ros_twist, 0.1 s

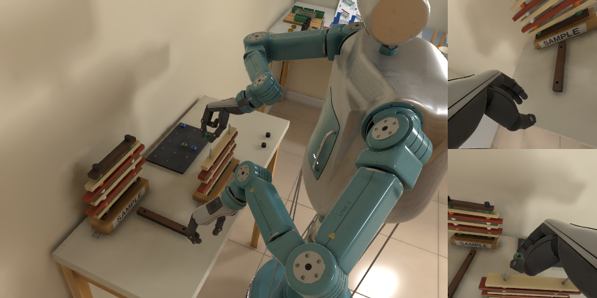R 445 -2 221, 31 40 -86, 79 -61 0, 7, tips 16 29 125, 16 60 126, 7 43 69. L 410 241 83, 0 0 -100, -90 -44 0, 34, tips 15 -22 124, 21 -71 125, 4 -71 125. Camera 353 841 892, 4 -76 -65, -99 -10 6

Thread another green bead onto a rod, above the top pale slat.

right_twist: {linear: {x: -0.032, y: 0.058, z: -0.015}, angular: {x: 0.00, y: 0.00, z: 0.00}}
right_gripper: {position: 0.004}
right_thumb: {thumb_x: 0.000, thumb_y: 0.000, thumb_z: 0.000}
right_index: {index_x: 0.000, index_y: 0.000, index_z: 0.000}
right_middle: {middle_x: 0.000, middle_y: 0.000, middle_z: 0.000}
left_twist: {linear: {x: 0.000, y: 0.000, z: 0.000}, angular: {x: 0.00, y: 0.00, z: 0.00}}
left_gripper: {position: 0.034}
left_thumb: {thumb_x: 0.000, thumb_y: 0.000, thumb_z: 0.000}
left_index: {index_x: 0.000, index_y: 0.000, index_z: 0.000}
left_middle: {middle_x: 0.000, middle_y: 0.000, middle_z: 0.000}
